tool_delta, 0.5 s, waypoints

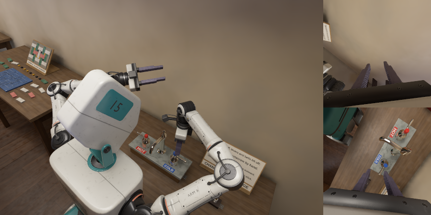R 142 781 610, 0 100 0, 24 0 97, 50. L 38 498 845, 97 -16 16, -22 -55 80, 51. Base. Camera 1886, 5 65 76, 100 -7 0

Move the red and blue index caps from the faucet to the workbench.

R501513498500500517500 L625407489542559517500 B500500500
